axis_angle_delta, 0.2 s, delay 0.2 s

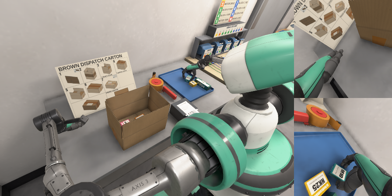R 619 -428 24, -1 0 -100, 89 45 -1, 48, tips 15 17 124, 23 79 125, 6 80 125, -10 40 65, -22 40 59. L 461 498 83, -21 10 -97, -90 37 23, 30, tips 55 -104 74, 27 -144 97, 5 -153 102, -17 -145 97, -39 -123 85. Base. Camera -10 469 692, 59 -46 -66, -56 -82 7

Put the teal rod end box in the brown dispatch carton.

right position: 0.0 0.0 -0.5; rotation: -0.06 0.04 1.00 0.5; gripper: 5.2; thumb: -0.1 -0.3 0.0; index: 0.0 0.0 0.0; middle: 0.0 0.0 0.0; ring: 0.0 0.0 0.1; little: 0.1 -0.1 0.0
left position: 0.0 0.0 0.0; thumb: 0.0 0.0 0.1; index: 0.0 0.1 0.1; ring: 0.0 0.0 0.0; little: 0.0 0.0 0.0
base: 0.0 0.0 0.0
